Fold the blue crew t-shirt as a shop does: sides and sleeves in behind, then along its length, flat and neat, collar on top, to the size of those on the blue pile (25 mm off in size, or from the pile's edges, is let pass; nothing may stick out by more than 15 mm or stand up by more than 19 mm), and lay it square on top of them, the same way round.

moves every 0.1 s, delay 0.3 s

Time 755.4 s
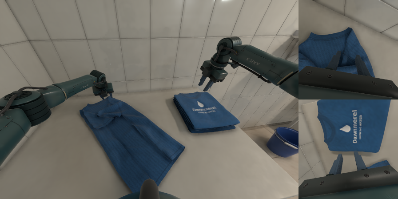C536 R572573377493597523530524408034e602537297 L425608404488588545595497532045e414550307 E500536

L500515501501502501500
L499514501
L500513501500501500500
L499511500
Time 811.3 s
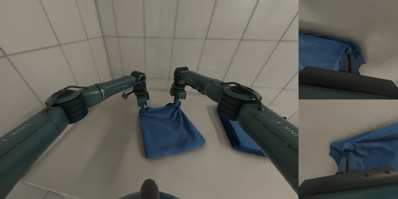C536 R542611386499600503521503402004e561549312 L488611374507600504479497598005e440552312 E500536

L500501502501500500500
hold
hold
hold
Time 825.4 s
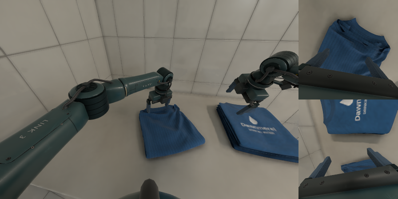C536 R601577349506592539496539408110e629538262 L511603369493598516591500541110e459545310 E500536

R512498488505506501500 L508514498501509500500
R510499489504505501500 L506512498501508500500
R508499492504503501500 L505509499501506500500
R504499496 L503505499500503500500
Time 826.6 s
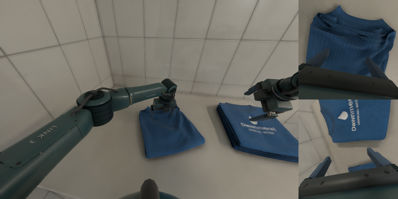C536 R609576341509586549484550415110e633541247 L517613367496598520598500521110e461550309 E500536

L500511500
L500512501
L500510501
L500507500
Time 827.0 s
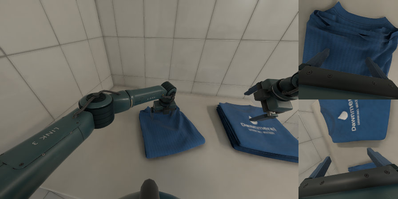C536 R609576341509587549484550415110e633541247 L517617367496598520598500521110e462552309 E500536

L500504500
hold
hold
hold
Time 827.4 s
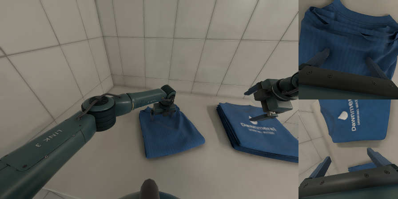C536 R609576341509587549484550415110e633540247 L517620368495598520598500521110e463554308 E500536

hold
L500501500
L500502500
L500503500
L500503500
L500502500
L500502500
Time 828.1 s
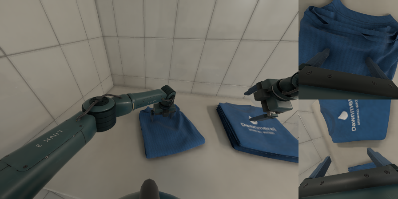C536 R609576341509587549484550415110e633540247 L517621368495598520598500521110e464554308 E500536

L500503500
hold
hold
L500502500
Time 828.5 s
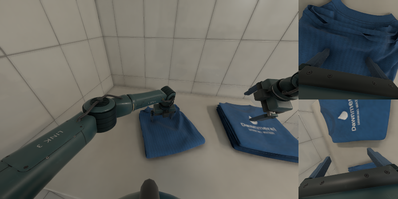C536 R609576341509587549484550415110e633540247 L517622368495598520598500521110e464555308 E500536

hold
hold
L500502500
hold
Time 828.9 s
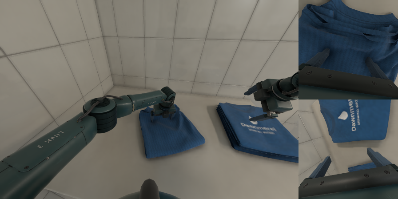C536 R609576341509587549484550415110e633541247 L517622368495598520598500521110e464555308 E500536

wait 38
L499502500500498499500
L497503499499495499500
L495503499499493500500
L494503499499492500500
L493502499499492499500
L493502499499491499500
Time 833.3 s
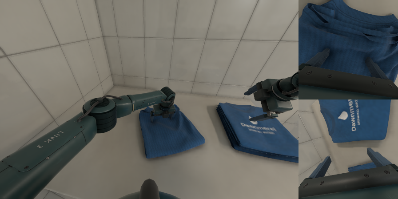C536 R609576341509586549484550415110e633541247 L516622368495598519597500525110e464555308 E500536

L493503499499491500500
L493503499499491500500
L493502499499490499500
L493502498499490499500
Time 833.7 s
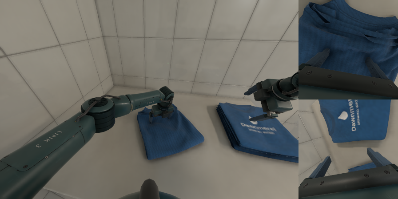C536 R609576341509587549484550415110e633541247 L514622367493598518593500537110e462555308 E500536

L493503498499490499500
L494503498499489499500
L494503498499489499500
L494503497499489499500
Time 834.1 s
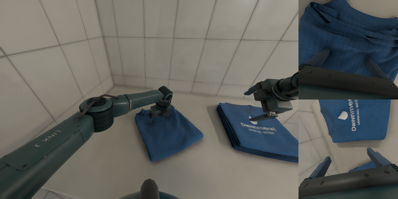C536 R609576341509587549484550415110e633541247 L511622366491598515587500549110e460555309 E500536

L494503497499489499500
L494503497499489499500
L495503496499489499500
L496503496499488499500
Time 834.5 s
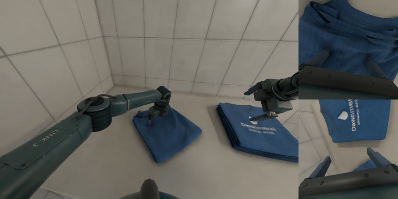C536 R609576341509586549484550415110e633541247 L509623365490599513579500562110e459555309 E500536

L496503496499488499500
L496503496499488499500
L497503496499490499500
hold
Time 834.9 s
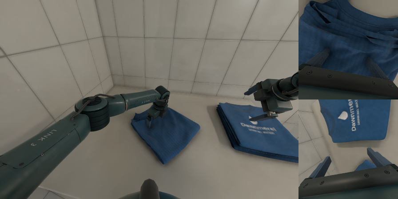C536 R609576341509586549484550415110e633541247 L507623364490599510568500574110e457555310 E500536

hold
hold
hold
hold
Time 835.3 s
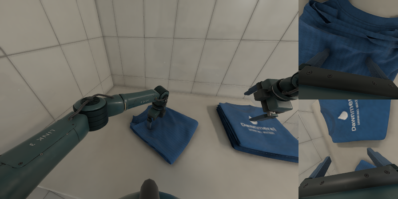C536 R609576341509586549484550415110e633541247 L506623363490599508560500580110e456555310 E500536

L499503498500496499500
L498503496499492499500
L497503495499489499500
L497503495499487498500
L496503494499487498500
L496503493499487498500
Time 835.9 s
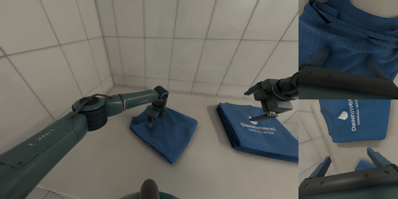C536 R609576341509586549484550415110e633541247 L506623362490599506554500584110e455556310 E500536

L497503493499487498500
L497503493499487499500
L497503492499487499500
L497503492500487498500
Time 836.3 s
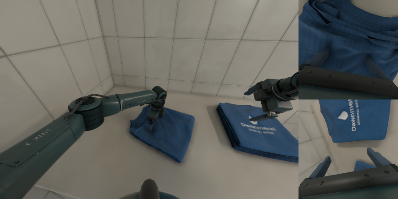C536 R609576341509586549484550415110e633541247 L504623359492600503537500593110e451556311 E500536

L497503492500487498500
L497503492499487498500
L498503493499487499500
L498503493500487499500
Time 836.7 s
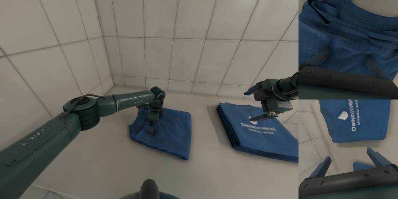C536 R609576341509586549484550415110e633540247 L503623356494600502520499598110e447556311 E500536

L497503492500486499500
L497503492500486499500
L499503492500487499500
L500503493500487499500
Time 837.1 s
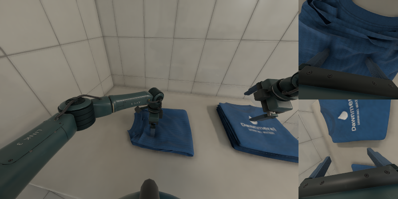C536 R609576341509587549484550415110e633541247 L503623353496600500501500600110e443557311 E500536

L501503492500487500500
L502503491500486500500
L503503491500486500500
L505503491500487499500
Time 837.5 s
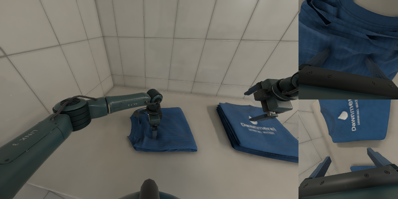C536 R609576341509586549484550415110e633541247 L503623350498600500482500598110e441558311 E500536

L506503490500487499500
L507503490500487500500
L507503491500487500500
L508503490500487500500
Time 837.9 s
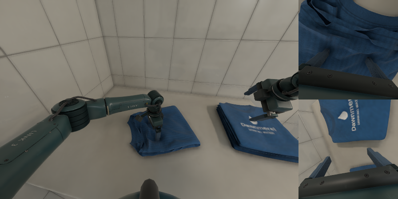C536 R609576341509587549484550415110e633541247 L504623346499600500463500593110e440558311 E500536

L509503490500487500500
L509503491499487500500
L510503492499487499500
L510503492500487500500
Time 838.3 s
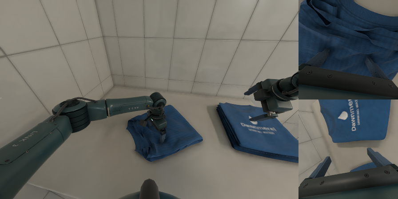C536 R609576341509587549484550415110e633540247 L508623342500600500447500585110e441559310 E500536

L510503492500488500500
L510503492500488500500
L510502493500488500500
L510503494499488500500
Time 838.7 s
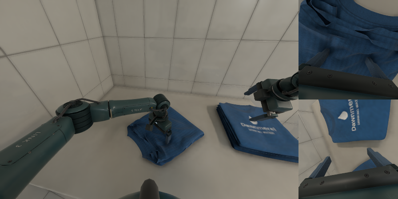C536 R609576341509587549484550415110e633541247 L512623339500600500432500573110e443560310 E500536

L510503495499488500500
L510503495500488500500
L511503494500488500500
L511502494499489500500
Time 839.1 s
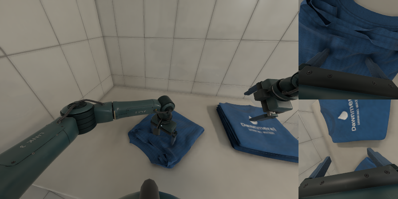C536 R609576341509586549484550415110e633540247 L516623337500600500420500560110e447560310 E500536

L512503494499489500500
L513503494500489500500
L513503495500489500500
L513503495499489500500
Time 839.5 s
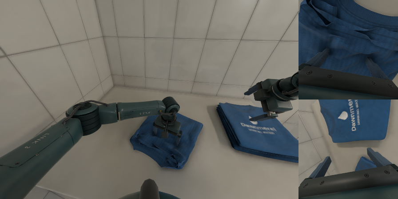C536 R609576341509587549484550415110e633541247 L521623335500600500411500546110e451561309 E500536

L512503495499490500500
L513503495500490500500
L513502495500490500500
L513502495500491500500
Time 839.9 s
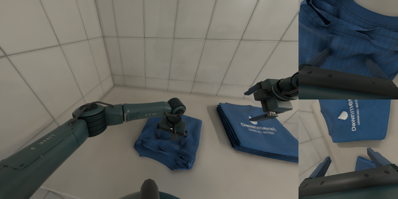C536 R609576341509586549484550415110e633541247 L526623333500600500405500532110e456562309 E500536

L513503496500491500500
L513503497500491500500
L512502496499491500500
L512502496499491500500
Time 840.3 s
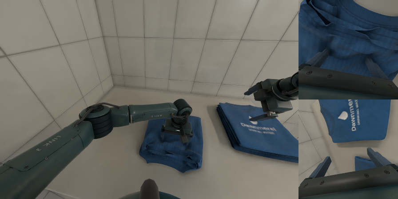C536 R609576341509587549484550415110e633540247 L531623331500600500402500518110e461562307 E500536

L512503497500492500500
L512503497500493500500
L509502498500495500500
L504502499500497500500
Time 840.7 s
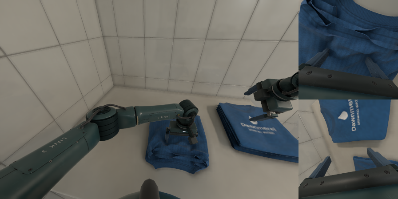C536 R609576341509587549484550415110e633541247 L537623330500600500400500506110e466562306 E500536

hold
hold
hold
hold
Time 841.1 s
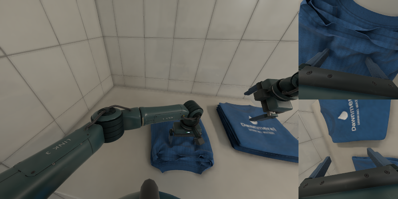C536 R609576341509587549484550415110e633541247 L539623329500600500400500500110e469562305 E500536

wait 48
L499503500500501500500
L495503501500504500500
L491502502499507500500
L488503503499509500500
L487503503500510500500
L487503503500510500500
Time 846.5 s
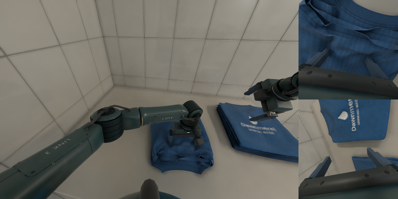C536 R609576341509586549484550415110e633541247 L538623329500600500400500504110e467562306 E500536

L487503504500510500500
L487503504500511500500
L486503504500511500500
L486503504500512500500
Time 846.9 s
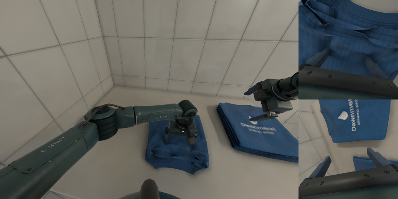C536 R609576341509586549484550415110e633541247 L533623330501600500402501518110e462562307 E500536

L486503504500512500500
L486503504500513500500
L486503504500513500500
L487503504499513500500
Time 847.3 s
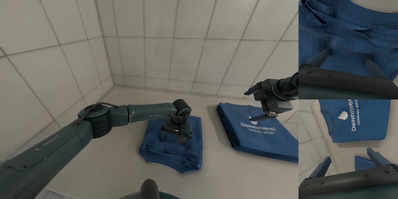C536 R609576341509586549484550415110e633541247 L528623331501600500406500535110e456561309 E500536

L487503504499513500500
L487504504500513500500
L488503504500514500500
L488503505500514500500
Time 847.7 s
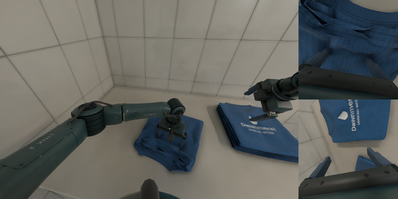C536 R609576341509586549484550415110e633541247 L523623333501600500414501552110e452561310 E500536

L488503505500514500500
L488503506499515500500
L488503507499515500500
L488503508500515500500
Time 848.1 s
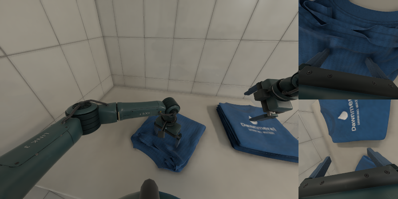C536 R609576341509586549484550415110e633541247 L518623335500600500427500568110e447560310 E500536

L488503508500515500500
L488503508500515500500
L488503509499515500500
L489503509499515500500
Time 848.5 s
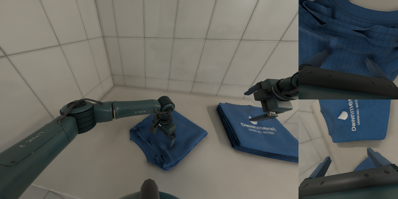C536 R609576341509586549484550415110e633541247 L514623337500600500443500582110e444559311 E500536

L490503509500516500500
L492503509500516500500
L493503509500516500500
L495503509500515500500
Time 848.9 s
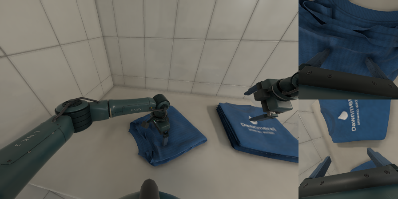C536 R609576341509586549484550415110e633541247 L509623341501600500463500593110e441558311 E500536

L497503508499515500500
L499503508499516500500
L500503507500516500500
L501503507500516501500
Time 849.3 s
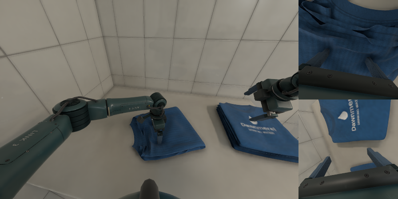C536 R609576341509586549484550415110e633541247 L507623345501600500485500599110e441558311 E500536

L501503507500516501500
L501503508500516501500
L501503508500516501500
L501503508500516501500
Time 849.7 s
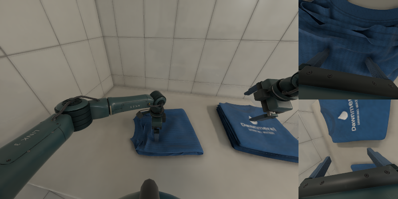C536 R609576341509586549484550415110e633541247 L508623348500600500508500600110e444557311 E500536

L501502507500516501500
L502503507500515501500
L502503507500515502500
L502503507501515502500
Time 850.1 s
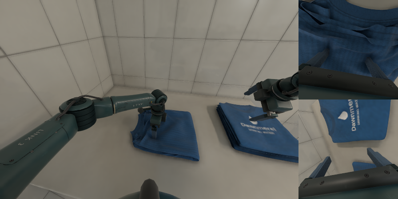C536 R609576341509586549484550415110e633541247 L508623351499600501531500595110e447557311 E500536

L502503506501515501500
L501503506501515501500
L501503505500515501500
L501503504500515501500
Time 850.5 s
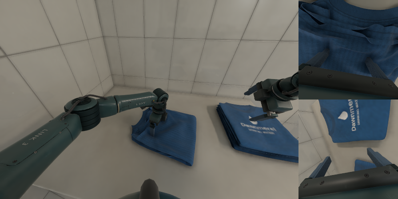C536 R609576341509586549484550415110e633541247 L509623354497600502550500586110e450556311 E500536

L502503504501515501500
L503503504501514501500
L504503503501514501500
L505502503501514501500
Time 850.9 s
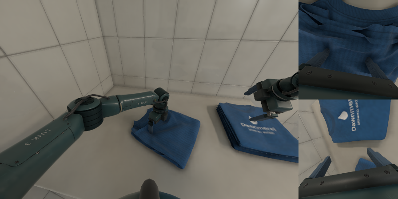C536 R609576341509586549484550415110e633541247 L510623356497600503568500574110e452556310 E500536

L505503503501513501500
L506503502501513500500
L507502502501513500500
L507503502501513501500
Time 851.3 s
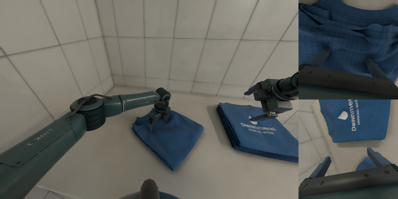C536 R609576341509586549484550415110e633541247 L512623357496600506581500559110e455556310 E500536

L507503502501512501500
L507503501501511500500
L507503501501511500500
L507503501501511500500
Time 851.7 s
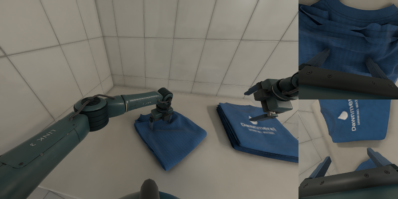C536 R609576341509586549484550415110e633541247 L515623358497600508590500543110e458556310 E500536

L507503500501511500500
L506503500500510501500
L505503500500509501500
L504503500
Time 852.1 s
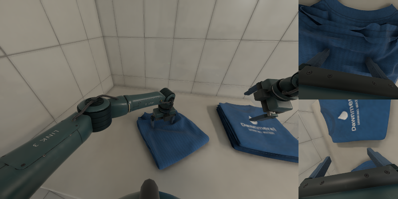C536 R609576341509586549484550415110e633541247 L518623359498600509596499529110e460556309 E500536

hold
L500503500500501500500
hold
hold
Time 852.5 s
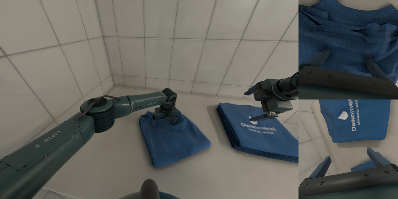C536 R609576341509586549484550415110e633541247 L520623359498600510598500519110e462556309 E500536

hold
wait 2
R497502502499499500500 L500497500
R493503505498499500500 L500491500
R490504506498499500500 L499486500
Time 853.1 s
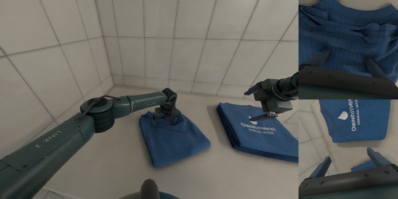C536 R609576341509586549484550415110e633541247 L519623359498599510598500519110e462556309 E500536

R489505506497498500500 L499483500
R487505507497498499500 L500483500
R486506509497498499500 L501483500500499500500
R484507510496497500500 L500487501500496500500
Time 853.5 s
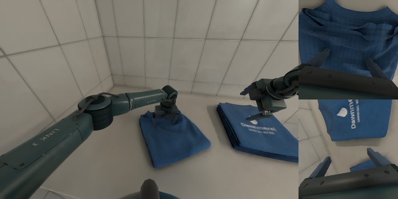C536 R605577343508588546485547413110e632540251 L519618359498599510598500519110e460553309 E500536

R483507510495497500495e494495519 L498490501499493499495
R482507511496497500500e492494522 L496492501499489499500
R481507511496497500500 L493493502499486499494
R480509511495496500495 L491493503498485499500
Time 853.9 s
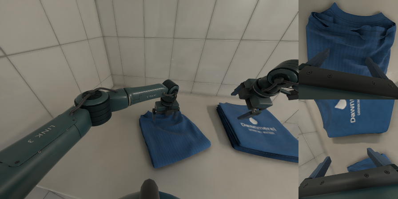C536 R598580347507591541489542410108e630539260 L519612359498600509597499524105e460549310 E500536

R480509513495496499500 L488494504498485499495
R479509514495496499495 L486494506498484499500
R478509513495496500500 L483494507498484499494
R478510513494497500495 L482495507498484499500
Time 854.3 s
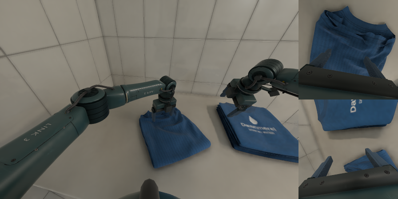C536 R590584353506593535494535407100e625538270 L515608360498600507589499545094e457548311 E500536

R478510514494497500500 L482496507498483499495
R478510515495496500495 L482497507498483499500
R478510515495496499500 L481497507498483499494
R478510514494496499495 L483498507498483499500
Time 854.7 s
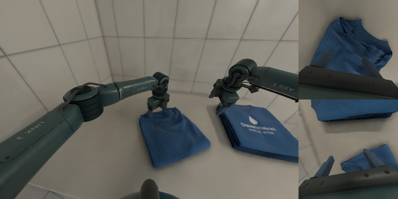C536 R580588359504596527499527404090e618538282 L508606363499600503575499566083e452547311 E500536

R478510514495496500500 L485499506498482499495
R479510515496496500495 L488500505499483499500
R479510515496496500500 L490501505499483499494
R479511515496496500495 L491501505499483498500
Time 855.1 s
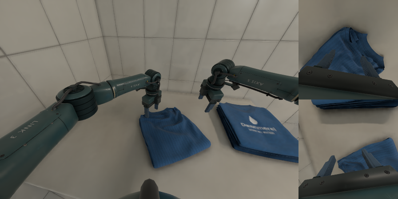C536 R571592365503598519506519402080e609539292 L500605366500600500555500584072e448547312 E500536

R480510515496497500500 L491501505500484498495
R481510514496497501495 L492501505500485498500
R481510514497497501500 L492502506500485498494
R482510514497497500495 L493502506500485498500
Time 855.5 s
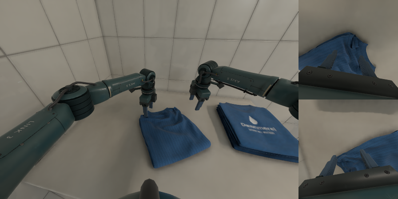C536 R561597372503599512511512401070e597541301 L496605368503600500532499595061e444547312 E500536

R483509513497497500500 L494502505500485498500
R484509512497497500495 L494503504500486498500
R485508512497498500500 L495503504499488498500
R486508511498498500500 L496503504499489498500
